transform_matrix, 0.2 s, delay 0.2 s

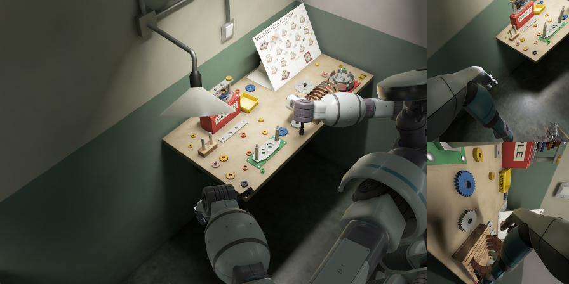R 651 -360 95, -7 -87 -49, 99 0 -13, 83, tips 21 -14 152, 22 125 154, 8 54 93. L 443 450 234, -25 4 -97, -95 17 25, 119, tips 22 14 152, 30 -130 154, 6 -130 154. Base. Camera -99 938 1428, 50 -46 -73, -73 -69 -6
right matrix: -0.109 0.992 -0.066 0.651 0.498 -0.002 -0.867 -0.360 -0.860 -0.128 -0.494 0.095; gripper: 0.083; thumb: 0.021 -0.014 0.152; index: 0.022 0.125 0.154; middle: 0.008 0.054 0.093
left matrix: -0.179 -0.953 -0.247 0.443 -0.984 0.173 0.045 0.450 0.000 0.251 -0.968 0.234; gripper: 0.119; thumb: 0.022 0.014 0.152; index: 0.030 -0.130 0.154; middle: 0.006 -0.130 0.154
base: 0.000 0.000 0.000

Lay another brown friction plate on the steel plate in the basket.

right matrix: -0.109 0.992 -0.065 0.649 0.498 -0.002 -0.867 -0.376 -0.860 -0.128 -0.494 0.086; thumb: 0.021 -0.013 0.152; index: 0.022 0.129 0.153; middle: 0.009 0.054 0.092
left matrix: -0.179 -0.953 -0.246 0.443 -0.984 0.173 0.045 0.450 0.000 0.251 -0.968 0.234
